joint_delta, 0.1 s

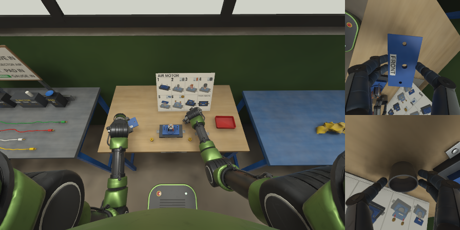R joints -11 13 70 -31 -49 -103, 632 -126 32, 24 24 -94, -71 71 0, 65, tips 0 -42 145, 12 41 146, -12 41 147. L joints 4 -14 120 -19 -50 -152, 499 282 172, 32 5 -95, 85 42 31, 53, tips 0 35 145, 12 -35 146, -12 -35 147. Torso joints 816. Base. Head 0 58. Camera 102 1 927, 53 0 -85, 0 -100 0

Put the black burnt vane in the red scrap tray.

R500498514505490493501t500500500i500501500m500501500 L500500501500499500485t500479495i500519496m500519496 B500500500
